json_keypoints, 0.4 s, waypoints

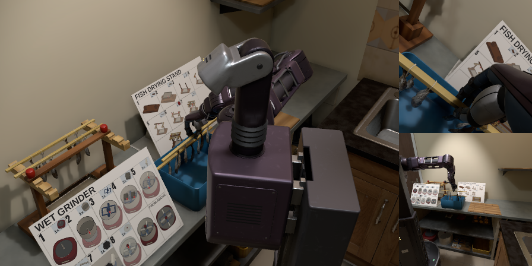R 233 -525 201, 0 0 -100, 87 -50 0, 5, tips 13 30 105, 20 48 106, 5 48 105, -8 34 50, -18 33 45. Base. Camera 58 624 1079, 11 -79 -60, -99 -14 1
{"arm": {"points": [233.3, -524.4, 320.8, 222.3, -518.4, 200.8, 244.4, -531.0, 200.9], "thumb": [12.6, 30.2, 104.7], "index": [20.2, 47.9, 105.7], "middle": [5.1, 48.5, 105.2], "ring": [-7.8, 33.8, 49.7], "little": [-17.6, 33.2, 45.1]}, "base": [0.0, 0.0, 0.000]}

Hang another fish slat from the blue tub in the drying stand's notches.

{"arm": {"points": [232.9, -524.1, 359.2, 224.5, -519.4, 239.2, 241.8, -529.4, 239.2], "thumb": [14.5, 42.7, 100.5], "index": [18.5, 40.6, 102.9], "middle": [4.8, 43.2, 102.7], "ring": [-8.3, 33.9, 48.6], "little": [-17.8, 34.6, 43.1]}, "base": [-0.2, 0.2, 0.000]}
